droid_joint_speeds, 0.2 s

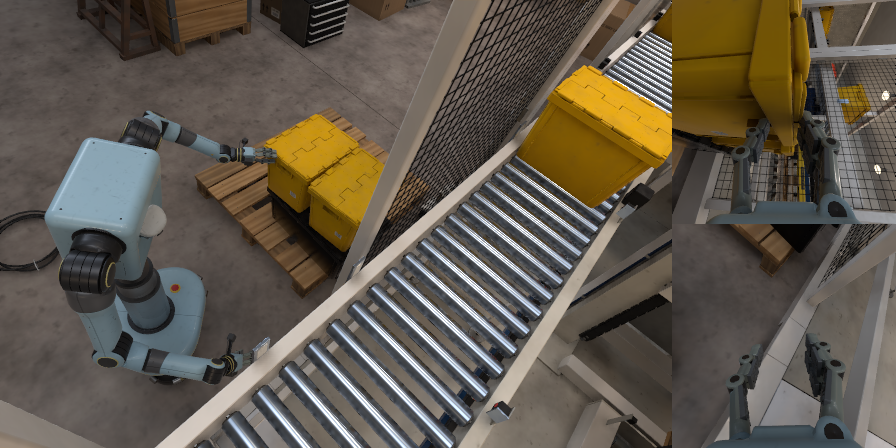R joints 2 14 78 58 -51 70, 454 -227 480, 46 52 -72, 88 -20 42, 55. L joints -19 54 80 -122 -27 86, 470 622 707, 98 16 -8, 9 -6 99, 38. Torso joints 299. Camera 489 -727 2077, 16 58 -80, 98 -1 19

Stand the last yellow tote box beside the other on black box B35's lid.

[0.00, 0.00, 0.00, 0.00, 0.00, 0.00, 0.47, 0.10, -0.18, -0.08, -0.23, -0.08, 0.07, 1.00, 0.000]
